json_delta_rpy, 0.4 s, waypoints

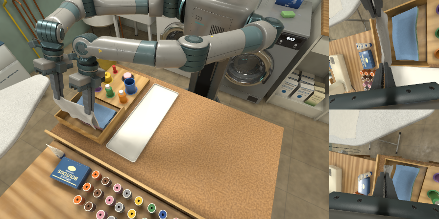R 749 -390 984, 42 3 -91, -91 -8 -42, 5. L 734 -226 984, 42 4 -91, -90 -9 -42, 5. Base. Camera 920 237 1585, -49 -29 -82, -53 85 2

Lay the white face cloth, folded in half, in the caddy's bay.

{"right": {"position": {"x": -46.6, "y": -5.9, "z": -76.1}, "rotation": {"roll": -0.4, "pitch": 8.7, "yaw": 0.0}}, "left": {"position": {"x": -46.4, "y": -5.0, "z": -76.7}, "rotation": {"roll": -0.9, "pitch": 8.7, "yaw": -0.4}}, "base": {"forward": 0.0, "left": 0.1, "turn_left": 0.0}}
